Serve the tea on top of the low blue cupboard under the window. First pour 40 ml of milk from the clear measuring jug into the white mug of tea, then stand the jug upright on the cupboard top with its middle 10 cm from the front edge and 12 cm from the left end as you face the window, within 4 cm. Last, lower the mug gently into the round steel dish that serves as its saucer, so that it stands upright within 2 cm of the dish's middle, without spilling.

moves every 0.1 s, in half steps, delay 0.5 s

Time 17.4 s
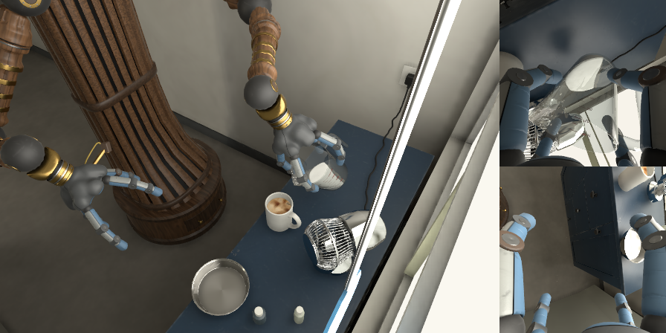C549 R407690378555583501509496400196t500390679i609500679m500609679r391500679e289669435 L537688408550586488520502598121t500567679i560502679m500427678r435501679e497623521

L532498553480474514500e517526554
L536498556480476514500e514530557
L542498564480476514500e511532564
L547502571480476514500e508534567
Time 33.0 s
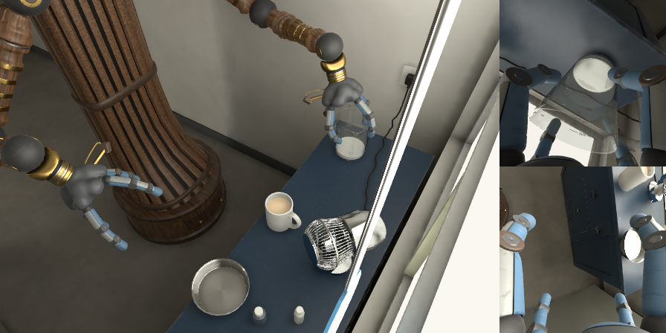C549 R407690378555583501509496400196t500390679i609500679m500609679r391500679e289669435 L573704459530588464444547568125t500569679i562502679m500424679r432501679e504654576

Lm500499500
Li501499500m500504500
Lm500506500
Lm500506500
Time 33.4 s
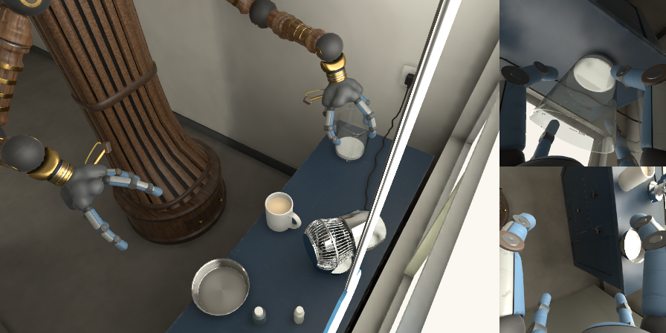C549 R407690378555583501509496400196t500390679i609500679m500609679r391500679e289669435 L573704459530588464444547568138t500576679i572501679m500418679r425501679e504655576

Lm500506500
R500500504t500503500i498500500m500498500r502500500 Lt500504500i504500500m500501500r496500500
R503506512496502497500t500508500i492500500m500492500r508500500 L499488503t500510500i510500500m500493500r490500500
R509514520493504495500t500512500i488500500m500488500r512500500 L499476503t500512500i513500500m500487500r487500500
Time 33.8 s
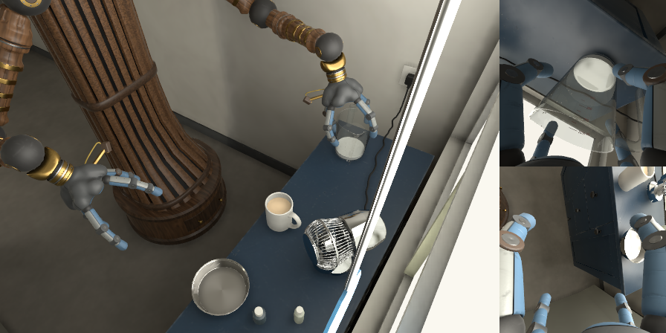C549 R407690378555583501509496400196t500390679i609500679m500609679r391500679e289669435 L573704459530588464444547568142t500578679i577500679m500416679r422500679e504655576

R518524533491508491500t500510500i489500500m500489500r511500500 L499460503t500509500e515480499
R525534543488510488500t500508500i489500500m500489500r511500500 L499446503m500495500
R538540553484514485500t500505500i489500500m500489500r511500500 L500432504
R548542555481518484500t500505500i489500500m500489500r511500500 L499426503m500501500
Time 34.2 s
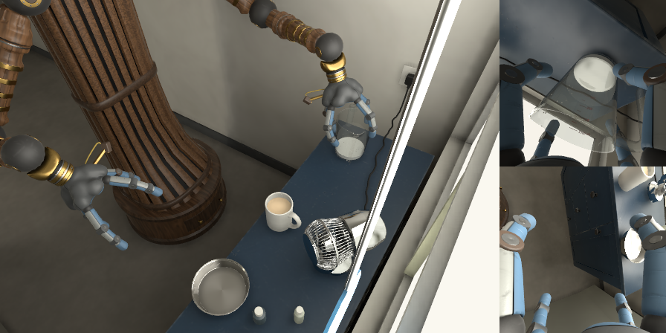C549 R407691379555583501508495400196t500392679i608500679m500608679r392500679e289669435 L573704459530588464444547568140t500580679i579500679m500420679r421500679e504655576

R563536554482520486500t500506500i489500500m500489500r511500500e526542587 L497418504
R578530551484522490500t500507500i489500500m500489500r511500500e536534561 L493412503
R591520543486520493500t500508500i489500500m500489500r511500500 L470420508
R597508531488518499500t500508500i489500500m500489500r511500500 L442442517e505494515
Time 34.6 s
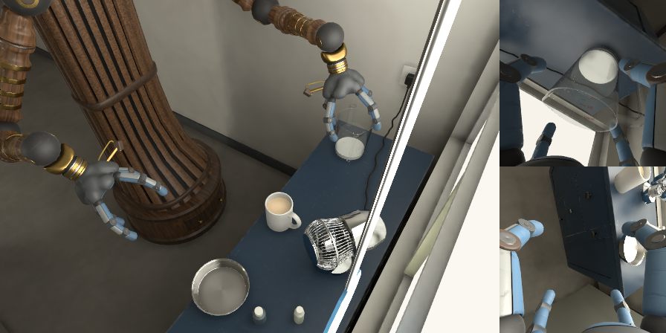C549 R413697385561578490501487401169t500405679i594500679m500594679r406500679e291677448 L573694459530588464444547568163t500590679i590500679m500408679r409500679e506651577

R594496520493514503500t500509500i491500500m500490500r510500500 L428466521e495510522
R587488511496510506500t500509500i496500500m500496500r504500500 L428482521e490520520
R580486506497508508500t500509500i497500500m500497500r503500500 L433492519
R565486502500506509500t500509500e633524536 L450498515
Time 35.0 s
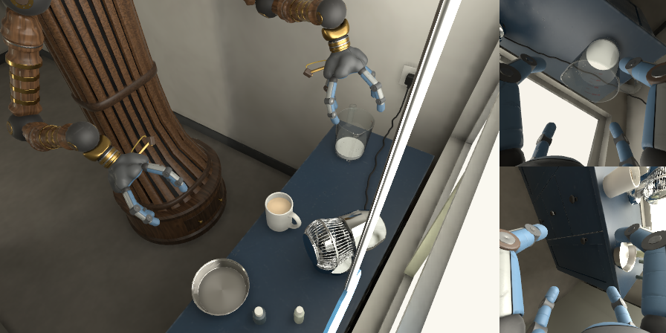C549 R428705395565570470484474405148t500413679i580500679m500580679r420500679e297687468 L572676460530588463444547568162t500590679i590500679m500409679r409500679e510645577

R553486499500504509500t500502500i491500499m500491499r509500499 L463498511
R548488499499502507500t500500499i499500500m500499500r501500500 L467500509
R550488498502502508500t500502500 L471500509
R555486498501502511500t500503500i503500500e640486557 L477498507
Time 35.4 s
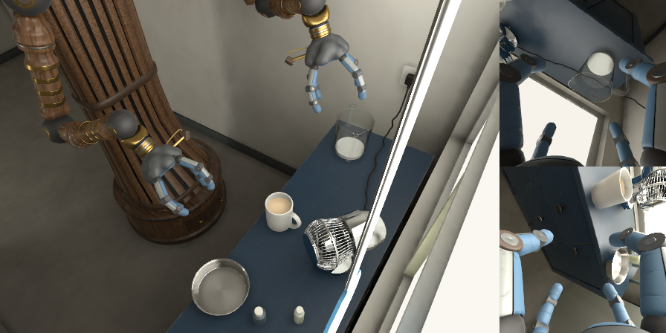C549 R449704398560570461476469408128t500424679i571500679m500571679r429500679e320696473 L557669464530588463444548568162t500590679i590500679m500409679r409500679e509647582

R556482497501500511500e625478533 L483498506
R557480495501500511500e612472515 L484500503
R568478494502498513500e618464506 L487500502
R580474491501496515500e629452500
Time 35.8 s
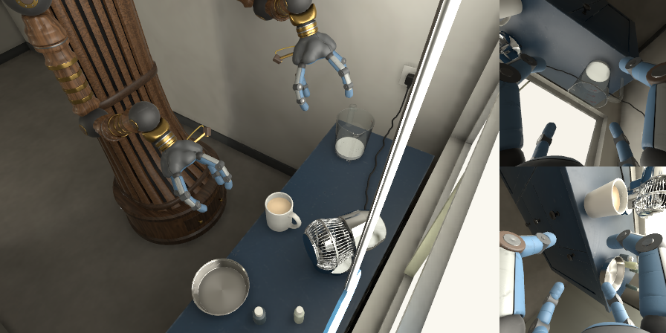C549 R461701397555573460476468408119t500428679i567500679m500566679r434500679e348700482 L549669466530588463444547568162t500590679i590500679m500409679r409500679e507651584

R588472489501494517500
R592470489503492521500
R584470491502490519500
R572474492501490515500
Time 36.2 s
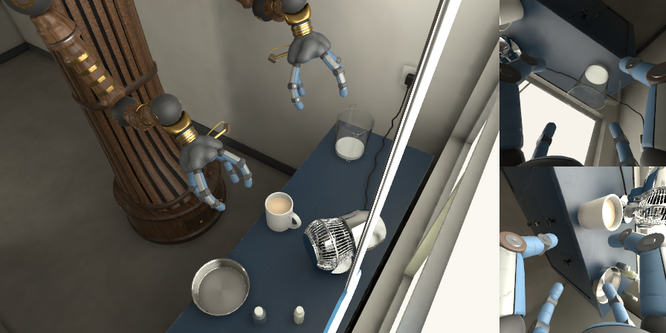C549 R475698396549578461479467408118t500431679i569500679m500569679r431500679e375695490 L546669468530588463444547568162t500590679i590500679m500409679r409500679e506652585

R551482496502494513500
R534488497502496508500
R517494499
R504496500500498500500
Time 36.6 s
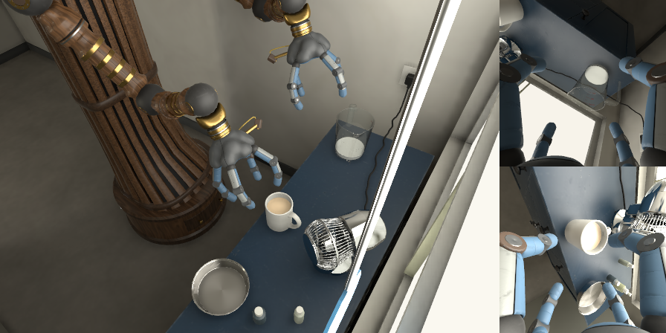C549 R494692394539585466489467406118t500431679i569500679m500569679r431500679e403683488 L546669468530588463444547568162t500590679i590500679m500409679r409500679e506652585

hold
hold
L497498499
hold
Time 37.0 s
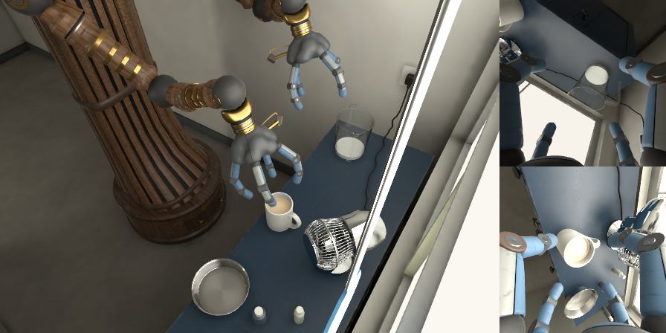C549 R505689392533589468496468405118t500431679i569500679m500569679r431500679e418672484 L545669468530588463444547568162t500590679i590500679m500409679r409500679e506652585

hold
R495498498 L496498495
hold
hold
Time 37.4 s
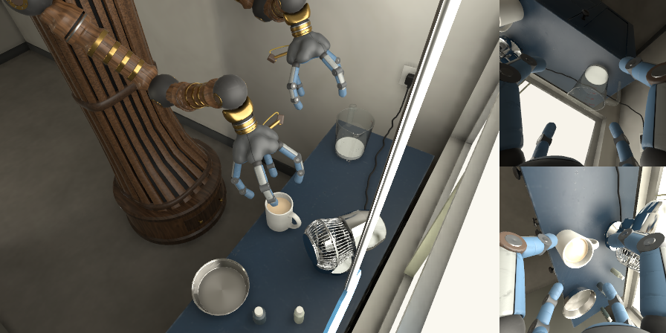C549 R505689393533589468497468405118t500431679i569500679m500569679r431500679e418671484 L545669468530588463444547568162t500590679i590500679m500409679r409500679e506652585

hold
R501508497t500505500i495500500m500495500r505500500
R505522493
R511542486t500505500i495500500m500495500r505500500
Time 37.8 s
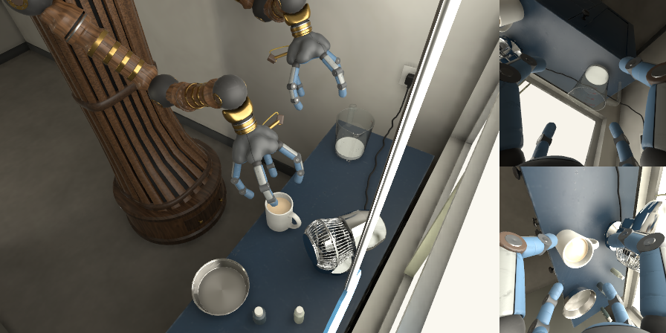C549 R505689392533589468497468405118t500431679i569500679m500569679r431500679e418671484 L545669467530588463444547568162t500590679i590500679m500409679r409500679e506652585

R513560485t500502500 L496498497
R508570489t500507499i491500499m500491499r509500499
R504568494t500505500i495500500m500495500r505500500
R501552497t500505500i495500500m500495500r505500500
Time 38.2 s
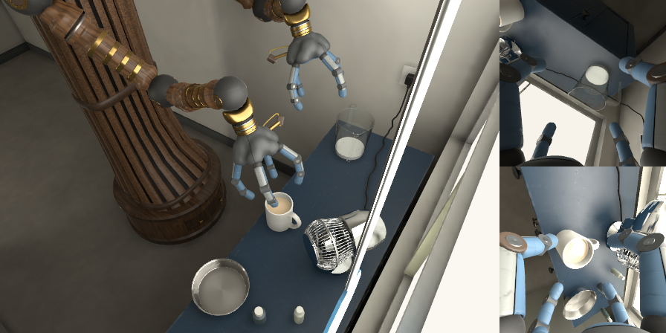C549 R506690392533589469497468405114t500433679i567500679m500567679r433500679e418671484 L545669467530588463444547568162t500590679i590500679m500409679r409500679e506652585

R498532501t500502500i497500500m500497500r503500500
R496514502t500507499i490500499m500490498r510500498
Rt500502500i499500500m500498500r502500500e505494502
R497498499m500501500r499500500
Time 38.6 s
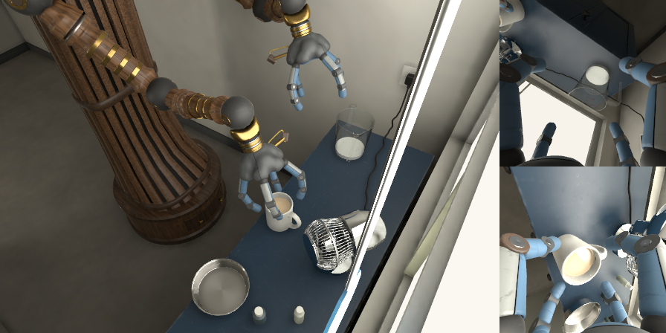C549 R508704389532589469497468405102t500439679i561500678m500560679r440500679e416673482 L545669467530588463444547568162t500590679i590500679m500409679r409500679e506652585

Rt500501501i499500501m500502501r501500501
Rt500505500i496500500r504500500
hold
Rt500506500i495500500r505500500
